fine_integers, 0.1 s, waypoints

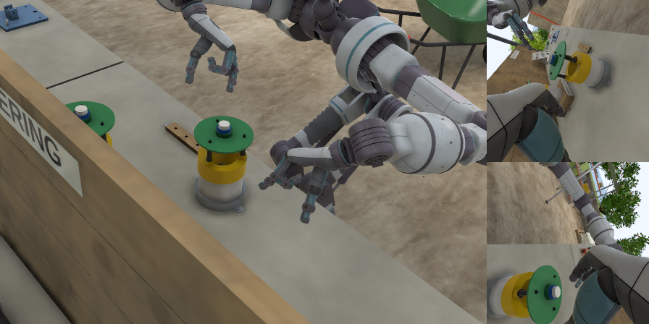R 709 216 333, 41 40 -82, -68 73 2, 61, tips 21 3 153, 21 114 155, 9 54 93. L 708 590 226, 57 10 -81, -20 98 -1, 83, tips 21 14 152, 21 -125 154, 9 -54 93. Camera 1360 1361 1159, -43 -63 -64, -86 51 8
70889,21612,33270,-9256,23831,3197,6102,2116,254,15331,2137,11396,15479,894,5396,9253,70803,59035,22625,-2525,25092,638,8262,2109,1366,15182,2132,-12460,15425,883,-5412,9310

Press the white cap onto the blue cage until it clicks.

71438,16641,36870,-9004,24016,2915,8062,2114,-1203,15280,2130,12765,15331,892,5395,9212,70909,59207,22625,-2494,25158,690,8288,2128,1324,15191,2125,-12867,15302,883,-5466,9183
